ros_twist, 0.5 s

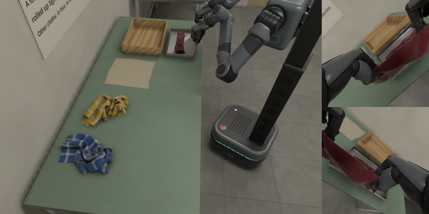R 529 6 160, 1 0 -100, 88 48 1, 4, tips 16 29 125, 24 51 125, 6 50 126, -13 41 61. L 452 174 161, 1 0 -100, -94 -35 -1, 0, tips 17 -35 124, 24 -51 125, 6 -49 125, -14 -43 56. Base. Camera -147 1375 963, 40 -55 -73, -80 -59 1

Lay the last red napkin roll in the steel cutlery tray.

right_twist: {linear: {x: 0.006, y: -0.076, z: -0.003}, angular: {x: 0.00, y: 0.00, z: 0.05}}
right_gripper: {position: 0.000}
right_thumb: {thumb_x: 0.000, thumb_y: 0.000, thumb_z: 0.000}
right_index: {index_x: 0.000, index_y: 0.000, index_z: 0.000}
right_middle: {middle_x: 0.000, middle_y: 0.000, middle_z: 0.000}
right_ring: {ring_x: 0.000, ring_y: 0.000, ring_z: 0.000}
left_twist: {linear: {x: -0.003, y: -0.080, z: -0.004}, angular: {x: -0.01, y: 0.01, z: 0.06}}
left_gripper: {position: 0.000}
left_thumb: {thumb_x: 0.000, thumb_y: 0.000, thumb_z: 0.000}
left_index: {index_x: 0.000, index_y: 0.000, index_z: 0.000}
left_middle: {middle_x: 0.000, middle_y: 0.000, middle_z: 0.000}
left_ring: {ring_x: 0.000, ring_y: 0.000, ring_z: 0.000}
cmd_vel: {linear: {x: 0.000, y: 0.000}, angular: {z: 0.000}}
